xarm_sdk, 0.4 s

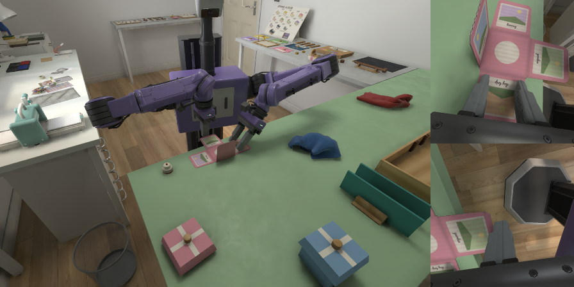R 272 -70 11, 0 0 -100, -97 -23 0, 0. L 380 27 19, 15 -60 -78, -97 -24 0, 40. Base. Camera 984 -209 519, -76 20 -61, 25 97 -1
right.set_servo_cartesian([271.8, -69.6, 10.7, -179.8, 0.1, -76.5])
right.set_gripper_position(0)
left.set_servo_cartesian([380.0, 26.6, 19.3, -179.8, -38.3, -76.3])
left.set_gripper_position(364)
base.move(0.0, 0.0, 0.0)

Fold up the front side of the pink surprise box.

right.set_servo_cartesian([278.1, -68.1, 11.6, -179.9, 0.2, -76.5])
left.set_servo_cartesian([381.2, 26.5, 15.4, -179.7, -38.0, -76.2])
left.set_gripper_position(363)
